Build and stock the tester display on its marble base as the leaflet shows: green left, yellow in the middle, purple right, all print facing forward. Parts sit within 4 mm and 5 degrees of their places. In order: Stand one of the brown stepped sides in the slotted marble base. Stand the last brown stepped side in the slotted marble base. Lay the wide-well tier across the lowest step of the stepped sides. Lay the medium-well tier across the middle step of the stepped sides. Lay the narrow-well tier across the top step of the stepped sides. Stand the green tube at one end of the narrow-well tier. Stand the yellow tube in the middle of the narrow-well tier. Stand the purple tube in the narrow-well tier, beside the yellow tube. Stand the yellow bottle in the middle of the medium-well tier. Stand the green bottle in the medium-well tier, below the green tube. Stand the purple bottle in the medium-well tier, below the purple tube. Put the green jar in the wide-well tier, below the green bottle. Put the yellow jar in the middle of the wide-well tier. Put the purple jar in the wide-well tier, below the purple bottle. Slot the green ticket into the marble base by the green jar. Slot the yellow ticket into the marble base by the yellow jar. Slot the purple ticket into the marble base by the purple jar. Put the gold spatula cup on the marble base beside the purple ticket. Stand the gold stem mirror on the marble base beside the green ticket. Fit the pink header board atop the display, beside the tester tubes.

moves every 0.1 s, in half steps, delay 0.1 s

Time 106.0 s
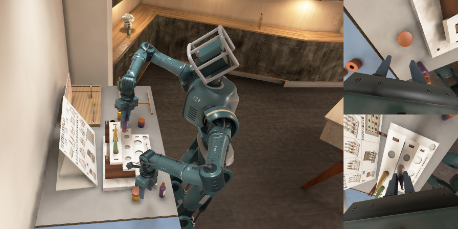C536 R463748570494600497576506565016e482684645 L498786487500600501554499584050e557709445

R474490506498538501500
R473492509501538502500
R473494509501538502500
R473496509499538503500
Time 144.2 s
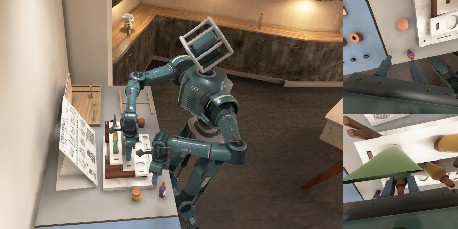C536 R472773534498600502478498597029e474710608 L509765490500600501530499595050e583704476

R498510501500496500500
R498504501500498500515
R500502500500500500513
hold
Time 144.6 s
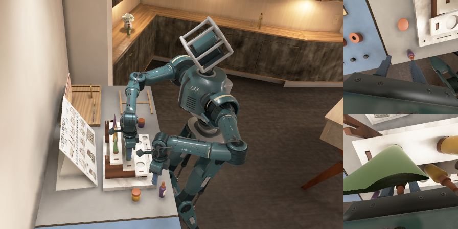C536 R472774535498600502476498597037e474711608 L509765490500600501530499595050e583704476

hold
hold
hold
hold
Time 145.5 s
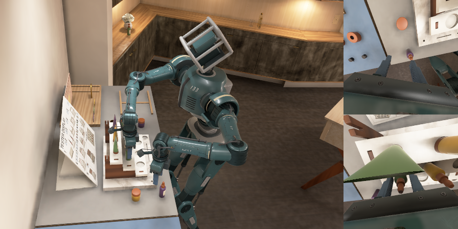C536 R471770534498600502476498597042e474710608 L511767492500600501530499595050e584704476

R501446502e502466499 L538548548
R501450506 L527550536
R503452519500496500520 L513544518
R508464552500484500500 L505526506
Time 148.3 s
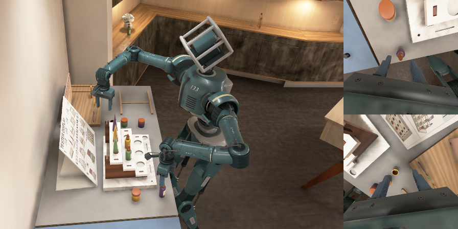C536 R429766619500600502404499527062e462708685 L518779501500600501530499595050e587708476

L499566498500504500500
L499570498500506500500
L500560500e481510498
L500544500e486502498
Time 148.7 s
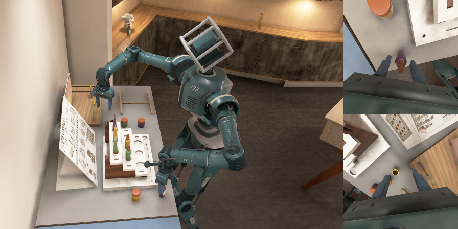C536 R429766619500600502404499527062e462708685 L518793501501600501534499594050e584711476

L498520501e491500500
L500506500e500502500
hold
L500500500500500500460
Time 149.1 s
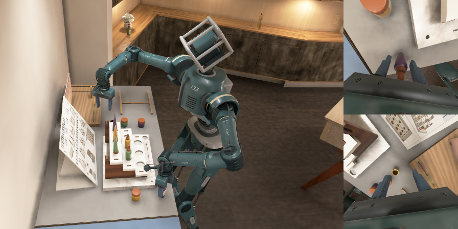C536 R429766619500600502404499527062e462708685 L518798501500600501534499594050e582712476

L500500500498500501460
L500500500500500500460
L500500500500500500463
hold
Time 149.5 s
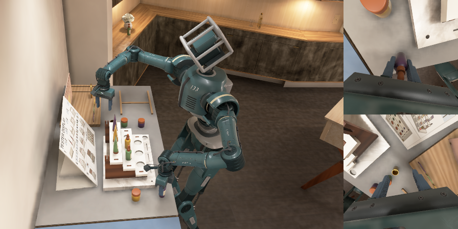C536 R429766619500600502404499527062e462708685 L518798501500600501534499594030e582712476

hold
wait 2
L500488500
L500478500
L500474500
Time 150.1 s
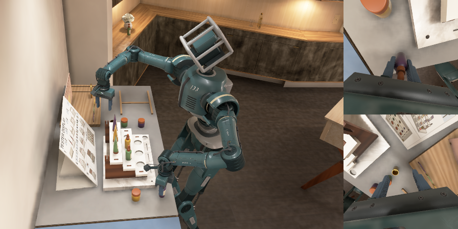C536 R428766619500600502404499527062e462708685 L518797501500600500534500594029e582712476

L501476502
L500486500
L500494500
hold
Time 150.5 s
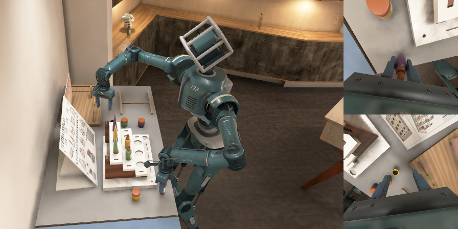C536 R429766619500600502404499527062e462708685 L518792501500600500534500594029e584711476

L500500500
L497498504500498500500
L488490522500494500500
L475478544501492502500
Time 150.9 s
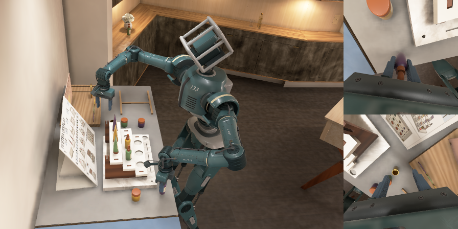C536 R429766619500600502404499527062e462708685 L517792502500600500532500595029e583711476

L464468565501488502500
L458464577501486502500e429480507
L457462584501486502500
L458460586501486502500
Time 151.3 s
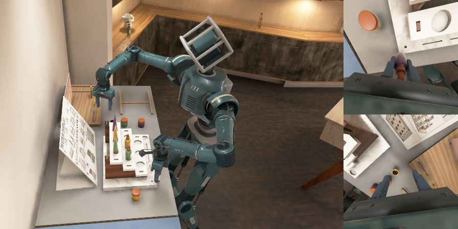C536 R428766619500600502404499527062e462707685 L510785516499600501524500597029e573708476

R500500500 L459460588502484504500
L461460587502484504500
L460462585501484502500
L457462584501484502500e417476540
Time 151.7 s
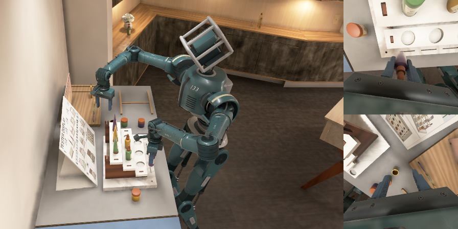C536 R428766619500600502404499527062e462707685 L501776535497600501513500599029e556705480

L456464585500484504500e420472545
L453468584500484504500
L448474583502484504500
L442480581502484504500
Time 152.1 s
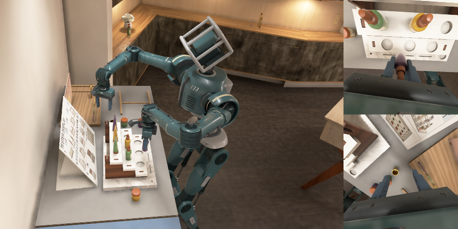C536 R429766619500600502404499527062e462707685 L491769553495600500500500600029e538700490

L436484577501482502500
L429486572499482503500e434490574
L422486564500484504500e443492574
L423490557500484504500e452496569
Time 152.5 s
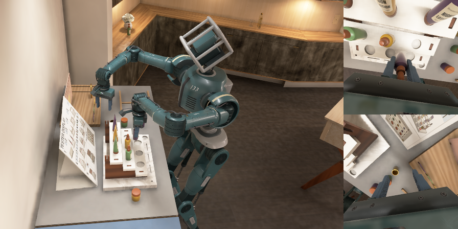C536 R428766619500600502404499527062e462708685 L477766569494600499487500599029e522699505

L443512538502488504500
L467530519501494502500
L487526505
hold
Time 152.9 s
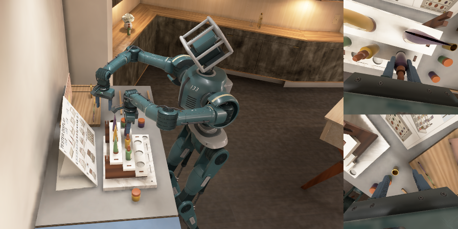C536 R428766619500600502404499527062e462708685 L467769576493600499480499598029e514700516

hold
hold
L502508499
L503516501
L505514502
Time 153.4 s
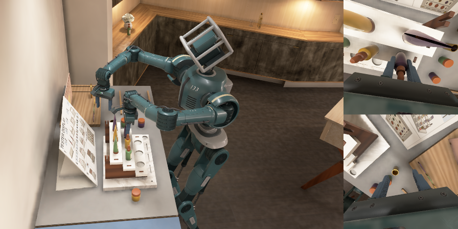C536 R428766619500600502404499527062e462708685 L467770576493600499480499598029e514701516

L507508501
L504504500500500496500
L503504501500500491500
L500504500501500488500
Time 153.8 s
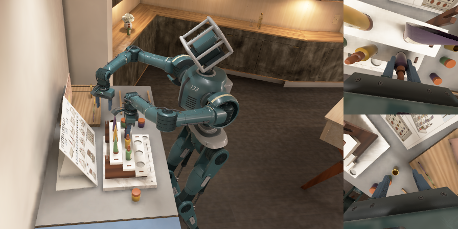C536 R428766619500600502404499527062e462708685 L467772576493600499480499598029e514702516

L498502501503500487500
hold
L500500500
hold
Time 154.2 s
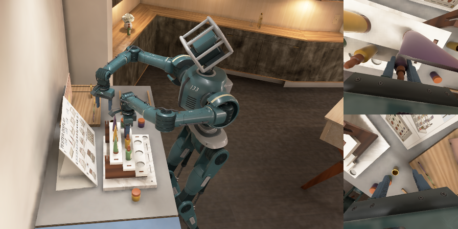C536 R428766619500600502404499527062e462708685 L467773576500600500480500598029e513704518

hold
L500506500
L500510500
L500508500500498500500
L500502500500498500514
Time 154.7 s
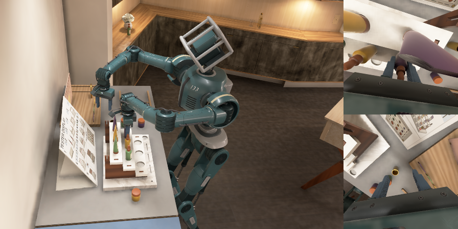C536 R428766619500600502404499527062e462708685 L467774576500600500480500598029e513705518

L500502500500500500513
hold
hold
hold
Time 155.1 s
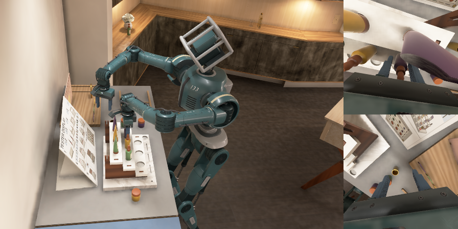C536 R428766619500600502404499527062e462708685 L467774576500600500480500598042e513705518

hold
R518512509494490501500 L500468500
R539524519487478502500 L500438500
R555532528486472503500 L500434500
R562536529485470501500 L502446499e506468499
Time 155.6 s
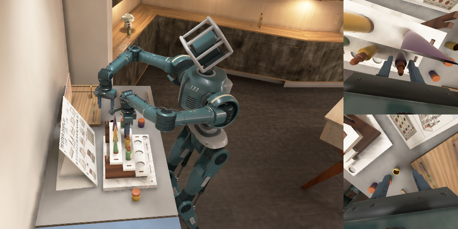C536 R432768621499600497402500520062e464709690 L467768576500600500480500598042e513702518

R567544531485470501500 L503450487500498500500e510468493
R572552535484470499500 L507448474500494500520e517470480
R569556535483470497500 L518462442500484500500e531480455
R561558527483470497500 L526482410500474500500e547488434
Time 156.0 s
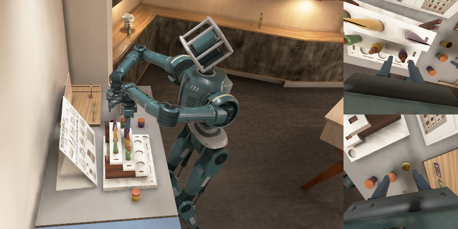C536 R448779628501599484400500495062e475714708 L468755572500600500477500597047e518694512

R542558517488480499500 L531498393499468498500e560496423
R521550510496492500500 L531504393499468498500e562500428
R507530505499498498500 L531506393500470500500
L530508391500472500500
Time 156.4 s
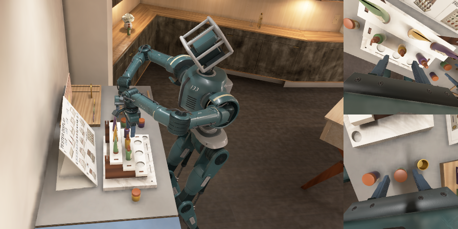C536 R456789632504597478402500482062e479717712 L473754553500600500458500591062e527694500

R500500500500500500500 L533508392499472498500
L532508394499470498500
L531508393500470500500e570504458
L531510393500470500500
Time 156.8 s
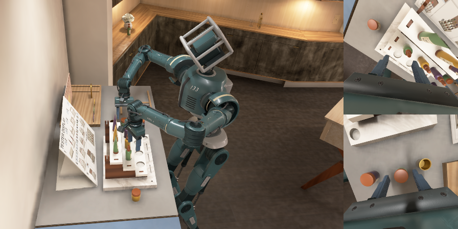C536 R456791632505597477402501482062e479717712 L480756530500600500439500579062e543697488

L531508393500470500500
L532508394499470498500
L532508394499470498500
L531510393500470500500
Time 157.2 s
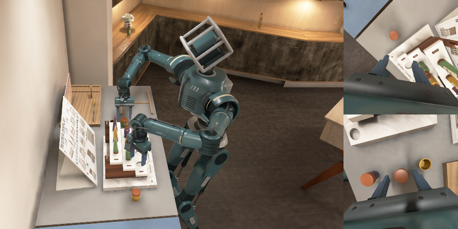C536 R456791632505597477402501482062e479717712 L487758507500600501423500564062e557699480

L531512393500472500500e549510486
L531512393500472500500e542508490
L530516395500470500500e537508493
L531524397499470498500e529512495
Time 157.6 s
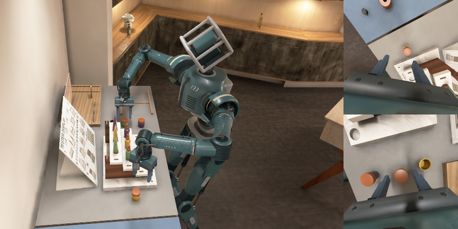C536 R456791632505597477402501482062e479717712 L493760484500600501411499546062e568702477

L524522414498476501500e521510496
L518520435498482501500
L511510465498490501500
hold
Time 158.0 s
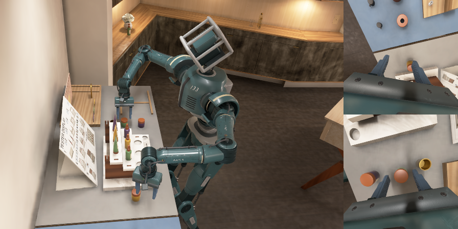C536 R456791632505597478402501482062e479717712 L498765465500600501404500529062e573704476

L500500500
L498500501
R499502498500502500500
R500510500500510500500
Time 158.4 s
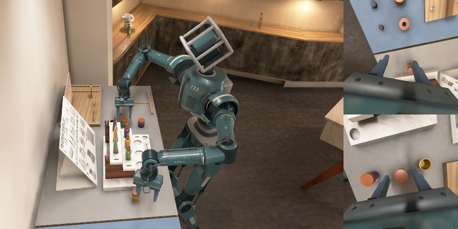C536 R456791632505597478402501482062e479717712 L499765463500600501404499527062e573704476

R500522500500518500500
R501532502500516500500
R501536502500508500500
R501536502
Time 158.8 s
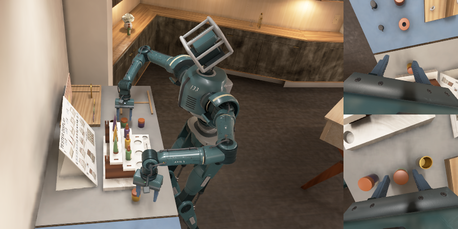C536 R456795632502597477400500491062e479718712 L499765463500600500404500527062e573704476

R500530500500502500500
R500516500
hold
R500500500
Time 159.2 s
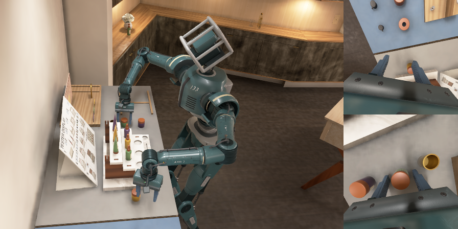C536 R456801632502597477400501493062e478720711 L499765463500600500404500527062e573704476

R498500501500500500460
R498500501500500500460
R500500500500500500460
R500500500500500500460
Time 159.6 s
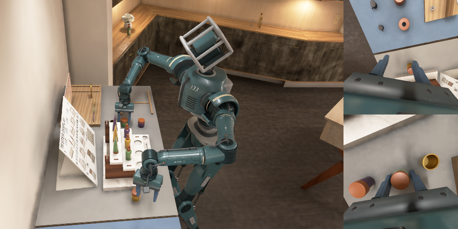C536 R456801632502597477400500493045e478720711 L499765463500600500404500527062e573704476

R500500500500500500460
R500500500500500500490
R500500500500500500490
R500500500500500500490
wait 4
R500488500
R500478500
R500472500
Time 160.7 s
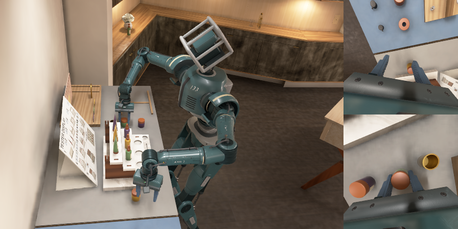C536 R456800632502597477400501493041e479720711 L499765463500600500404500527062e573704476

R500476500
R500486500
hold
hold
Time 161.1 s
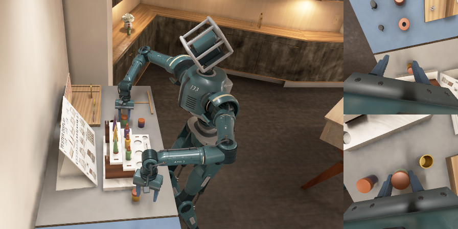C536 R456795632502597477400500493041e479719712 L499765463500600500404500527062e573704476

R515484481500510500500
R531466460500522500500
R541454443500530500500e474488475
R546450436499534498500e467488465
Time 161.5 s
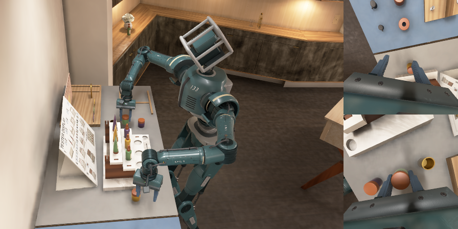C536 R459792628500597477400500501041e478718711 L499765463500600500404500527062e573704476

R546446427497536499500
R545446421498536501500
R540448419498536501500
R533452418497536499500
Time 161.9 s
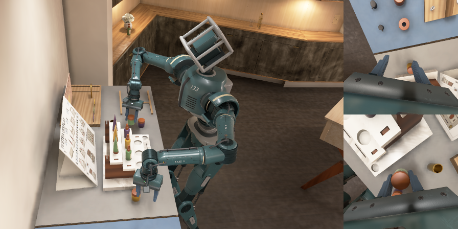C536 R469781613493597477404499527041e469717700 L499765464500600500404500527062e573704476

R527458417497536499500
R526464418497536499500
R522474415498536501500e469486386
R518484415498536501500
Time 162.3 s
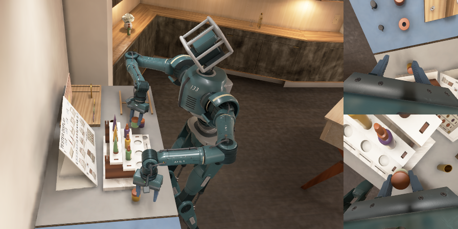C536 R475771595487597479414499551041e460716679 L499765463500600500404500527062e573704476

R516492416498538501500
R516494416498538501500
R516496416498536501500
R513496415498536501500
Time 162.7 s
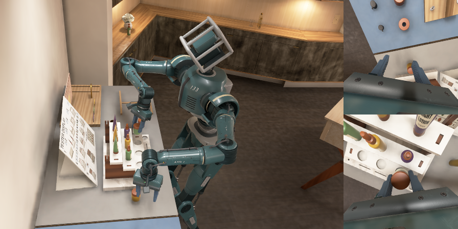C536 R478769577480596483431499573041e457714654 L499765463500600500404500527062e573704476

R513496415498536501500
R514496412498536501500
R517496413497536504500
R518496417497536504500e541494408
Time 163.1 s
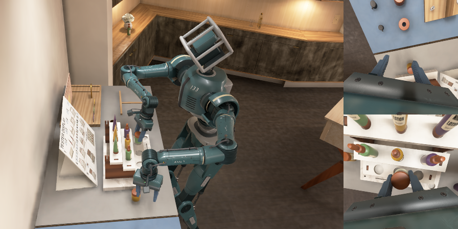C536 R481768558475596488454499589041e461715632 L499765463500600500404500527062e573704476

R520498420499536503500e546494414
R518504426498534501500e551502418
R515526445498524501500e539514444
R508548467498512501500
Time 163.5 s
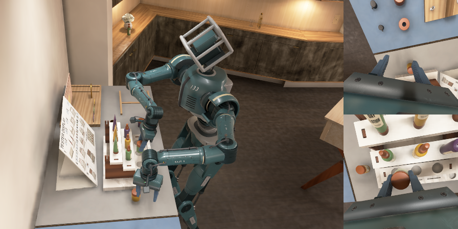C536 R485768541470595495479498598041e471715612 L499765463500600500404500527062e573704476

R502570486
R500574496
R500552500500500500500
hold
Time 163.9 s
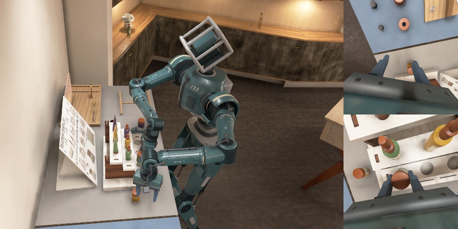C536 R486781537469595496484499599041e475722608 L499765463500600500404500527062e573704476

hold
hold
R500508500
R500514500501498502500
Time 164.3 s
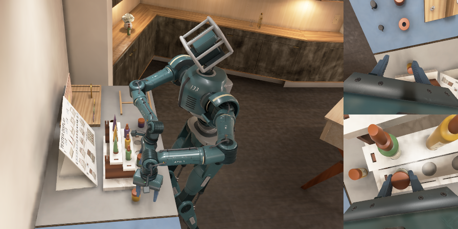C536 R486784537469595496484499599041e476723608 L499765463500600500404500527062e573704476

R503512501
R504506500
R504504500501500497500
R503504501502500495500
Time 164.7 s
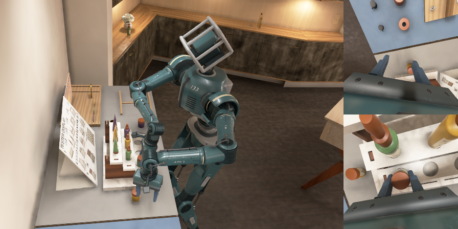C536 R487786537469595496483498599041e476724608 L499765463500600500404500527062e573704476

R500502500502500490500
R497502499502500490500
hold
hold
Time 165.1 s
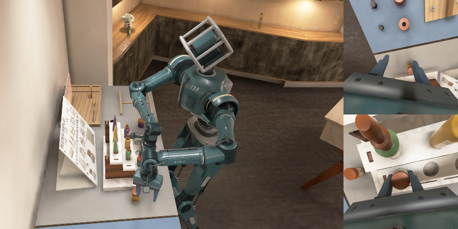C536 R486787537474597498483498599041e476725608 L499765463500600500404500527062e573704476

hold
R498506501
R500512500502502499500
hold
R502502499500500500515
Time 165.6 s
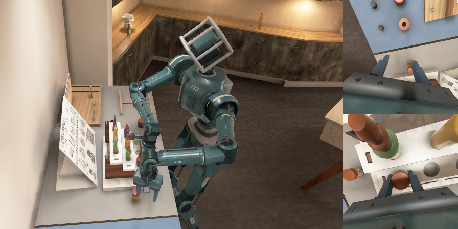C536 R486788537474597498484498599041e476726608 L499765463500600500404500527062e573704476

R500502500500500500513
hold
hold
hold
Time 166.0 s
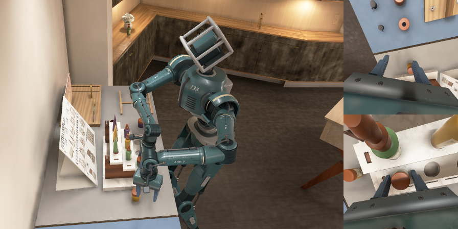C536 R486788537475597499484497599054e476726608 L499765463500600500404500527062e573704476

hold
R500466500e496478500
R499432503e490462503
R497420517500494500500e480458514
R497428538501488497508e468460534 L497502504
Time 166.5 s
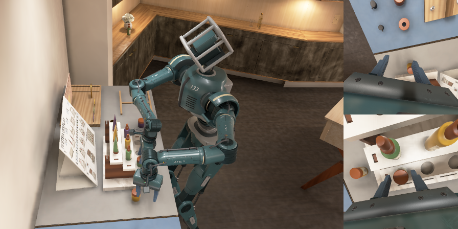C536 R486779537475597498484498599054e475722608 L499765463500600500404500527062e573704476

R494444564502478495500 L490510521494494501500
R491462585503470492500 L481522543487490502500
R486470597503468492500 L473532563486486503500
R479472600504468494500 L468540574484484504500
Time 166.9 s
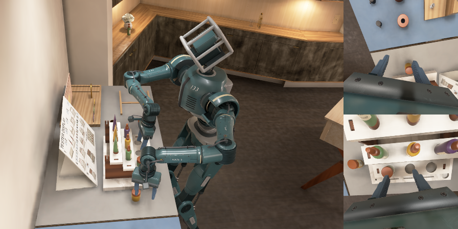C536 R485768552480598495467498594062e466716620 L496768470499600495403500523062e572704476

R470476600504466494500 L467548577484484504500
R462482598505466493500 L468552574484486504500e447504511
R457488596505466493500e480494611 L471556571485486501500
R453494593505466493500e488494614 L473556563485486501500
